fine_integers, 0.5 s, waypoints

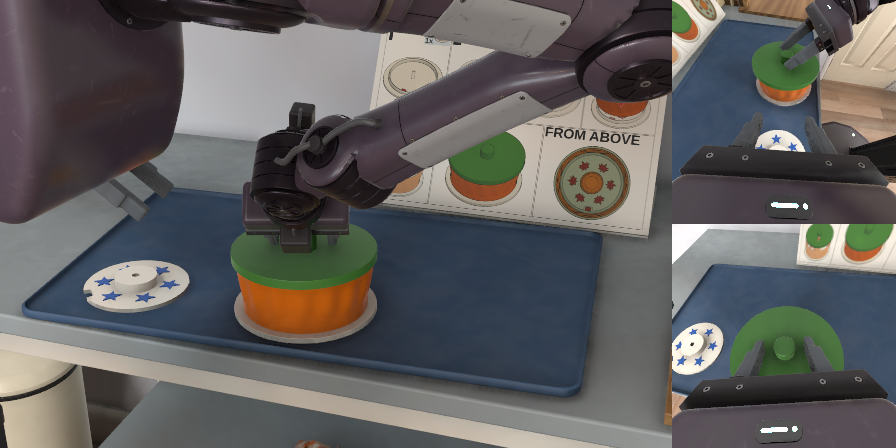R 433 -40 104, 67 34 -66, 46 -89 0, 56. L 388 144 132, 19 -76 -62, -97 -24 0, 60. Base. Camera -477 -595 599, 79 45 -41, 48 -88 -2
43332,-3966,10434,-26229,-6326,-11916,5618,38847,14443,13185,19121,-14898,9319,6041,0,0,0

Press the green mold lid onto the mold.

42525,-7078,14727,-26232,-6327,-11912,5618,38860,14458,13182,19124,-14903,9322,6041,5,8,5
